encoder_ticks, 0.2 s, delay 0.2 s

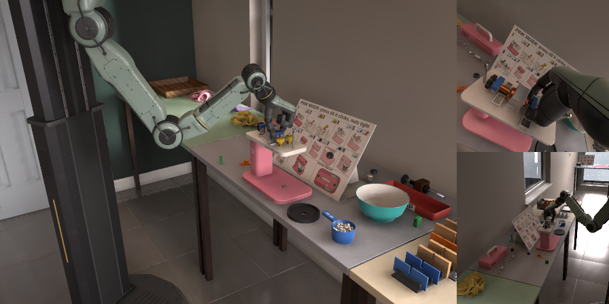R joints -32 24 103 19 -95 -18, 527 388 1026, -6 3 -100, 51 86 0, 10, tips 16 35 147, 27 74 149, 8 54 75, -14 52 67. Torso joints 715. Base. Camera 1114 -918 1549, -48 79 -39, 86 51 -3
1679,2324,3225,2262,967,1843,10,16,35,147,27,74,149,8,54,75,-14,52,67,715,0,0,2048

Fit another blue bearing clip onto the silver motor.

1678,2320,3235,2258,964,1849,1,18,43,145,26,67,147,8,54,75,-14,52,67,714,0,0,2048
